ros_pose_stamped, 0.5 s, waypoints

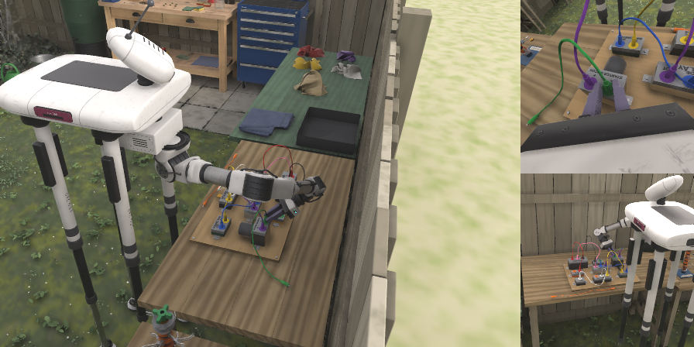R 581 101 910, -71 -43 -56, -51 86 0, 20. Base. Camera 868 -1113 1984, -21 79 -57, 96 29 4
pose: {position: {x: 0.5809, y: 0.1007, z: 0.9102}, orientation: {x: 0.235, y: -0.852, z: 0.126, w: 0.452}}
gripper: {position: 0.0199}
base: {forward: 0.0000, left: 0.0000, turn_left: 0.000}

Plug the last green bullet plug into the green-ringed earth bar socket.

pose: {position: {x: 0.5950, y: 0.1090, z: 0.9227}, orientation: {x: 0.240, y: -0.869, z: 0.116, w: 0.417}}
gripper: {position: 0.0267}
base: {forward: 0.0001, left: -0.0001, turn_left: 0.000}
